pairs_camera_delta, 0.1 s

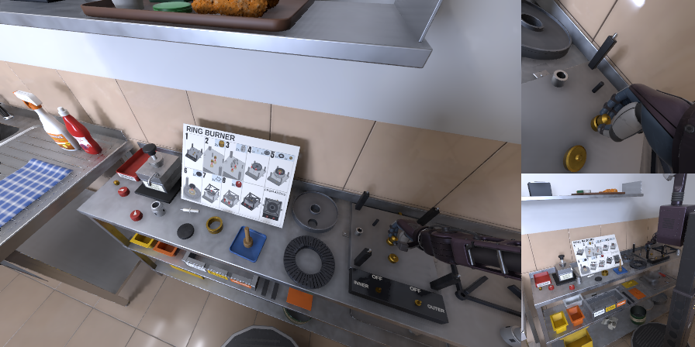R 430 209 656, 0 67 75, 15 -74 66, 11, tips 11 26 104, 20 50 105, 5 50 105, -8 35 49, -18 34 44. Base. Camera 680, 0 -67 -74

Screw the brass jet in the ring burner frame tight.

position x=+0 y=-1 z=-1 rotation rx=-0.5 ry=+21.3 rz=+23.5 grip=-11 thumb thumb_x=+4 thumb_y=+18 thumb_z=-6 index index_x=-1 index_y=-7 index_z=-2 middle middle_x=+0 middle_y=-7 middle_z=-3 ring ring_x=+0 ring_y=+1 ring_z=-1 little little_x=+0 little_y=+0 little_z=+0 | base forward=+0 left=+0 turn_left=+0.0
